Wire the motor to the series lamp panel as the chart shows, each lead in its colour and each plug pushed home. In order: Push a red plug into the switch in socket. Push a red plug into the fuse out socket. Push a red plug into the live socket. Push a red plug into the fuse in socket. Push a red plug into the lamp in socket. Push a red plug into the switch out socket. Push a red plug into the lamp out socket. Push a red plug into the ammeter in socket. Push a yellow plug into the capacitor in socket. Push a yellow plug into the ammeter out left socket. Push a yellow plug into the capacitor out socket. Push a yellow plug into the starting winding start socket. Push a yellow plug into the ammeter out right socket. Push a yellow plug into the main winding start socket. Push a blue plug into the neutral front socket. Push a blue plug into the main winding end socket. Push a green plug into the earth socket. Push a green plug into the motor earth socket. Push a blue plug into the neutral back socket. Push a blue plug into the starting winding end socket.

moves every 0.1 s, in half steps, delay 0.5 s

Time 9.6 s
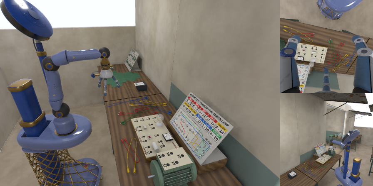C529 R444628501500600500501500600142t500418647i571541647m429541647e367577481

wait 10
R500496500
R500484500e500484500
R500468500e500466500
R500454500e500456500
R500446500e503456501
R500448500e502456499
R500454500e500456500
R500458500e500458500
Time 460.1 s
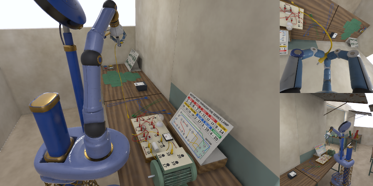C529 R467554522510585552485449585006t500486630i507507629m493507629e446554429

hold
hold
hold
hold
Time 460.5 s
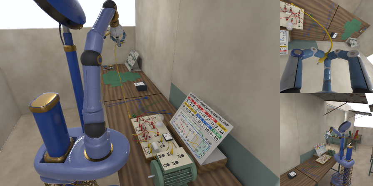C529 R467554522510585552485450585006t500486630i507507629m493507629e446554429

hold
hold
hold
hold
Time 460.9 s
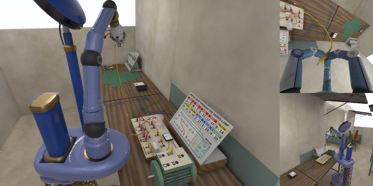C529 R467554522510585552485450585006t500486630i507507629m493507629e446554429

R500506500498500501500
R500512500
R502516499496500500500
R502520499494500501500
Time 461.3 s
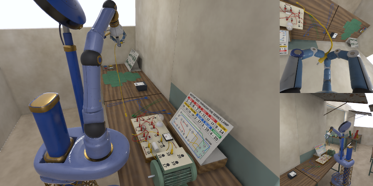C529 R467554522510585552485450585006t500486630i507507629m493507629e446554429

R502522499494500501500
R500522500494500501500
R502522499494500501500
R501522502494500501500
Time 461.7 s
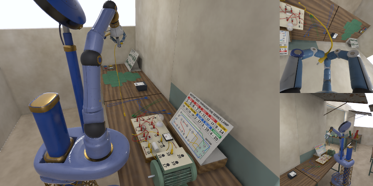C529 R467556522510585551485450586006t500486630i507507629m493507629e446554429

R500522500494500501500i493491492m505491493
R502522499494500501500
R502522499494500501500
R503520501494500501500
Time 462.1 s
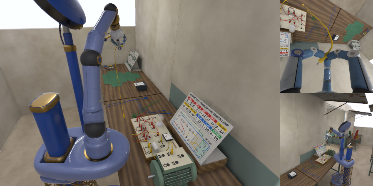C529 R467561522509588547485454588006t500486630i507507629m493507629e446554429

R500518500
R502516499496500500500
R509518495
R519526492
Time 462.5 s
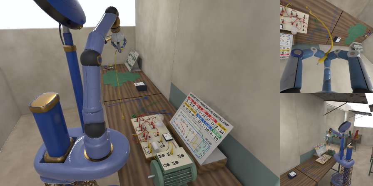C529 R467566522508590543486458590006t500486630i507507629m493507629e446554429

R534544482
R549564476
R562580472t500512493i491490490m508490491
R569590468t500513491i489489488m510489489
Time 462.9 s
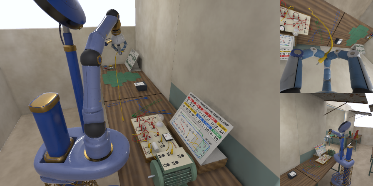C529 R468570522508591540486462591006t500486630i507507629m493507629e446554428

R572594461t500515490i487488486m512488487
R573594459500500500500
R572592452i488488487
R572590448t500514491
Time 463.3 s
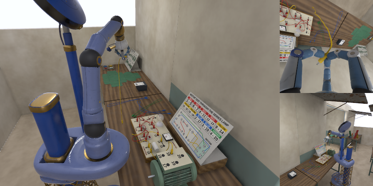C529 R476582518508591540486462591006t500486630i507507629m493507629e448552420

R571584442
R572584439
R572584439
R570584440500500500500
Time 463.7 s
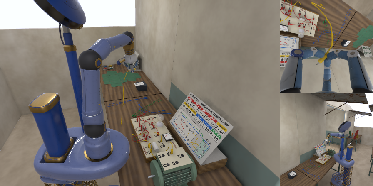C529 R492602510508591540486461591006t500486630i507507629m493507629e450552413

R569586438499500503500m511489488
R566586437498498505500
R560588434497496515500e532516581
R552592432497494529500
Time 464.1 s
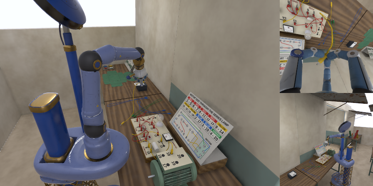C529 R505619500508591540486461591006t500486630i507507629m493507629e451552411

R543596432498492544500
R538600430500490555500t500512492i490489489m509490490
R534602428499488562500t500509495i494491493m505492494
R529604428500486564500
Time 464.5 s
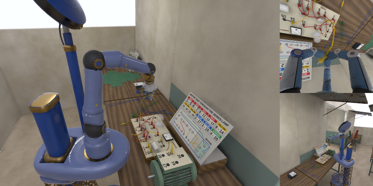C529 R521639485504592540486461591006t500486630i507507629m493507629e456553423

R525608432500488559500t500511493i492490491m507491491e655638524
R521610441500490552500t500511493m507491492e632642505
R514614454501492540500i493491492e606638491
R511616465500496530500t500512492i491490490m509490490e579626483
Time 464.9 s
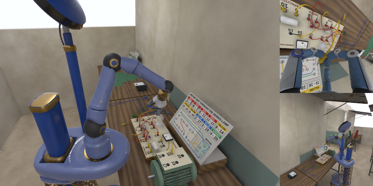C529 R529660470470588538494459591006t500486630i507507629m493507629e482569444

R506602477500498521500t500514491i489489488m510489489e555606484
R502580487501498511500t500515490i488488487m511489487e533578489
R501554493
R501530497500500500500
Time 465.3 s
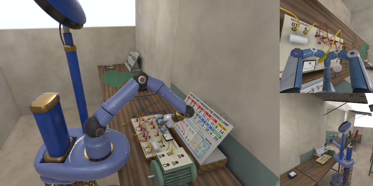C529 R534683457434567533503459591006t500486630i507507629m493507629e511599445

R500512500t500513492i490489489m510489490
Rt500510495i494491493m506492494
R500500500
Rt500510494
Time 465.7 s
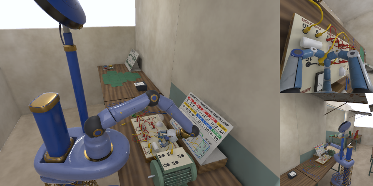C529 R535701452424557532507459591006t500486630i507507629m493507629e519615443

hold
hold
hold
hold
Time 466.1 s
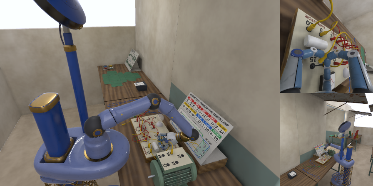C529 R535705452424557532507459591006t500486631i507507629m493507629e520618442

R507510492t500509495i495492494m504493495
R516518487t500508495i496493495m503493495
R511516492i497493495m502493496
R501510502t500507496i497493496
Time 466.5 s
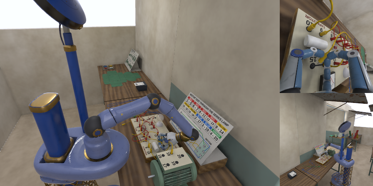C529 R535705452424557532507459591006t500485631i507507629m493507629e520618442

R497508506i498493496m502494497
R498508508
R498508505i498494497m501494497
R501506502
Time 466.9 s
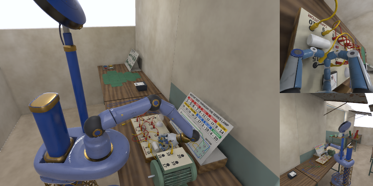C529 R537708450424557531507459591007t500485631i507507629m493507629e522622441

hold
hold
R501502502t500508495i496493495m503493496
Rt500509494i495492494m504493495
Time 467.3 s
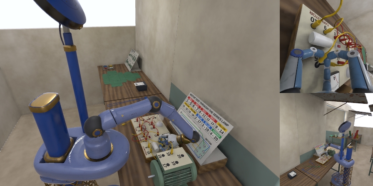C529 R537709452424557531507459591007t500485631i507507629m493507629e522623441

R502502499t500510494i494492493m505492494
hold
hold
R505500497
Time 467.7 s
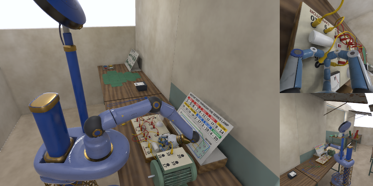C529 R537710452425558531506459591007t500485631i507507629m493507629e522623441

R509498495498500501500
R512496493496500500500
R518496491493498499500
R520494491484492495500
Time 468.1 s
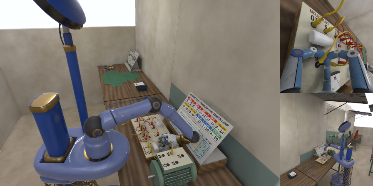C529 R537710452425558531506459591007t500485631i507507629m493507629e522623441

R520496494474490489500
R516496500471490479500
R511496503471490470500i492494494m502491494e461462559
R506496503471490463500
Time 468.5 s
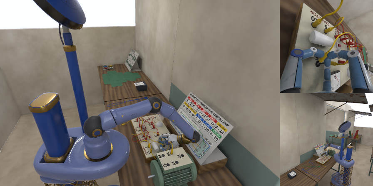C529 R538709451424558530506461592007t500485631i508507629m494507630e522624440

R506496503473492458500
R504498503478494455500i493495496m501489495
R504498503484496452500
R502498504490496451500e423438548
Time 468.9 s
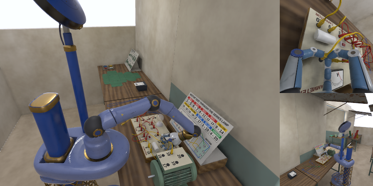C529 R542708450430570514497477597007t500486631i509506628m495508629e517619449

R501498502497498452500t500510492i494497497m500488495
R502498504502498453500t500509493i496498499m499489497
R504498503504500457500t500509496i495497498m503493497
R504498503505500468500t500509496i494496497m505492496e462466505
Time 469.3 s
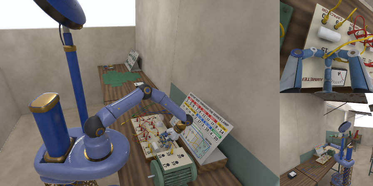C529 R543709450454589498489496599007t500485632i508505627m495509629e504605460

R504500503504500478500i495497497m504492496
R504502503t500508496i496497498m504492496
hold
Rt500509495i495496496m505491495
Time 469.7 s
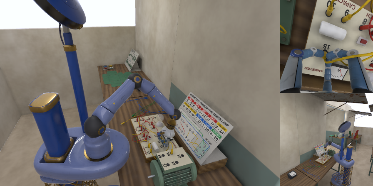C529 R544709451487599498487501599006t500485631i507504628m494509629e491593464

Rt500510494i493496495m506490494
Rt500511494i492495495m507490493
Ri492495494
hold
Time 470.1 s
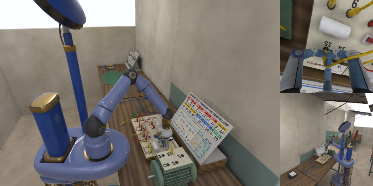C529 R545709451500600500488500599006t500486632i506504629m494509630e488590465

R496502500i493495495
R491502500t500510494i493496495m506490494
R494504501m505491494
R498506501i494496496m505491495
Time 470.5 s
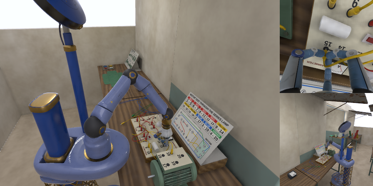C529 R545709451500600500487500599005t500486632i506504629m495509630e488590465

Rt500509495i495497497m504491496
hold
Rm503492496
Rt500508495i496497497
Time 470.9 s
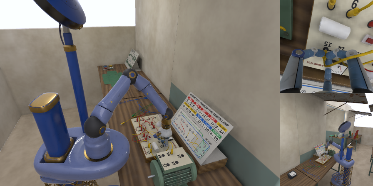C529 R544709451500600500488500599005t500487633i506504629m495509630e487590465

Rt500508496i496498498m502492497
Ri497498498
Rt500507496m502493497
Rt500504497i500500499m499495498
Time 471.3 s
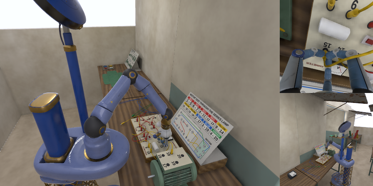C529 R544709451500600500488500599005t500487633i506504630m495509630e487590465

R499498498t500499499i505503502m494498501
R499492498t500495500i509505503m490500502
R504488498t500495500i508505503m491501502
R504486498t500496500m493500501
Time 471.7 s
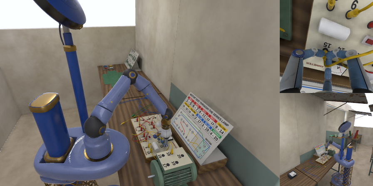C529 R544709451500600500488500599005t500487633i506504630m495509631e487590465

R504486498t500499499m497500500
R502490499t500500499
Rt500501500
Ri501500500
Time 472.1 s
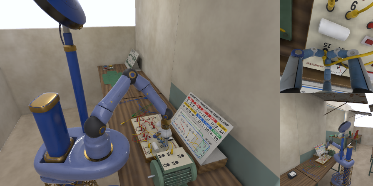C529 R544708451500600500487500599014t500483633i512507632m488509632e487589464

hold
hold
hold
hold
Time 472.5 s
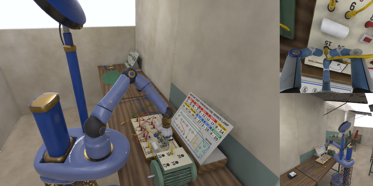C529 R545706451500600500488500599021t500481632i515509633m484509633e487588464

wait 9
Rt500503500i497499500m502499500
Rt500505500i495498500m504498500
R499500498i495497500m504498500
Rt500504500i495497500m504498500
Rt500504500i495497500m504498500
Rt500504500i495497500m504497500
Rt500504500i495497499m504497500
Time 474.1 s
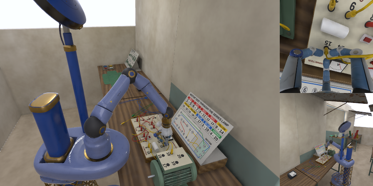C529 R545706451500600500488500599016t500485633i514508633m485508633e487588464

Rt500499500i500500499m504497500
Rm505498500
Rm505498500
Rt500504498i495496497m503498497
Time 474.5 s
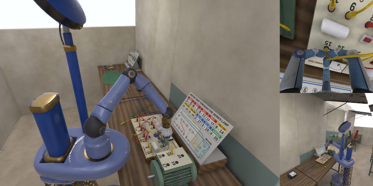C529 R545706451500600500488500599005t500489633i508505633m490506633e487588464

Rt500509495i488493492m508495492
Rt500511493i486492489m511494489
R501500502
R502502504
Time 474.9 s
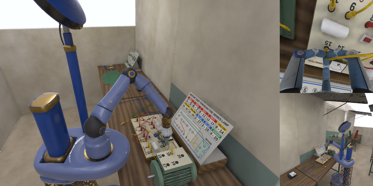C529 R545706451500600500488500599003t500488633i509505633m494503633e487588464

R501508502i486491489
R500512500t500511492i485491488m512493489
R500516500t500512491i484490486m513493487
R500520500t500514490i482489484m515492486
